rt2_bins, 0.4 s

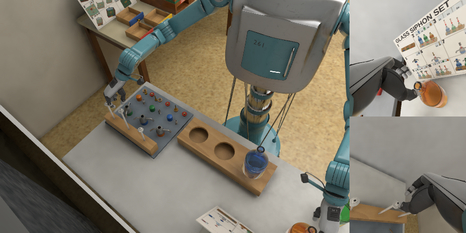R 534 -505 1025, 5 -2 -100, 85 -52 5, 12, tips 15 28 125, 15 66 126, 6 44 74. L 620 372 958, 2 1 -100, -94 -35 -2, 44, tips 15 -18 124, 24 -76 126, 6 -77 125. Base. Camera 970 132 1896, -46 -35 -82, -50 86 -9

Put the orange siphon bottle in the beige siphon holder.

0 127 127 126 128 128 128 222 128 128 128 128 128 128 128 128 128 128 128 128 128 128 128 138 128 128 128 128 128 128 128 128 128 128 128 128
